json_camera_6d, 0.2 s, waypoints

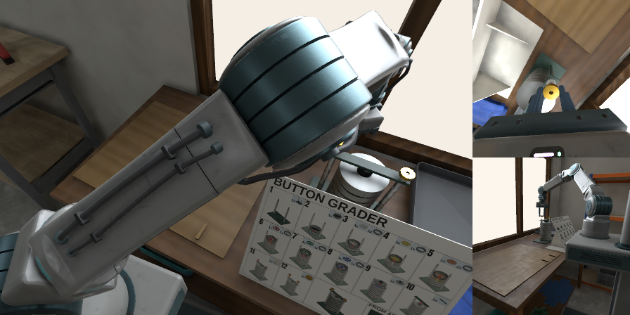R 249 -40 657, -1 62 78, -21 -77 60, 30. Base. Camera 753, 2 -62 -78
{"arm": {"position": [0.249, -0.040, 0.657], "rotation": [-0.978, 0.154, -0.141, -0.208, -0.769, 0.605], "gripper": 0.030}, "base": [0.000, 0.000, 0.000]}

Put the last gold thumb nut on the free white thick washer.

{"arm": {"position": [0.249, -0.029, 0.671], "rotation": [-0.989, 0.108, -0.103, -0.148, -0.776, 0.612], "gripper": 0.000}, "base": [0.000, 0.000, 0.000]}
